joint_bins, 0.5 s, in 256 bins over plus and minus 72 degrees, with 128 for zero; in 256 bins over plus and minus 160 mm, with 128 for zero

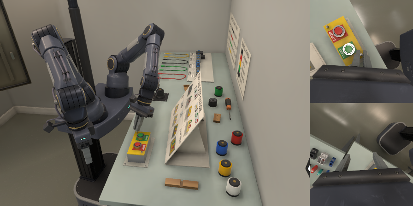R joints 34 5 -11 91 -14 70 -89, 303 -529 201, 0 0 -100, -73 68 0, 67. L joints -24 58 30 90 -20 43 126, 349 -208 86, -19 -42 -89, -91 41 1, 8. Torso joints 520. Base. Camera 757 -1015 769, -31 80 -52, 94 33 -4

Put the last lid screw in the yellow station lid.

128 128 128 128 128 128 128 155 128 130 127 129 127 125 127 0 128 128 128 128
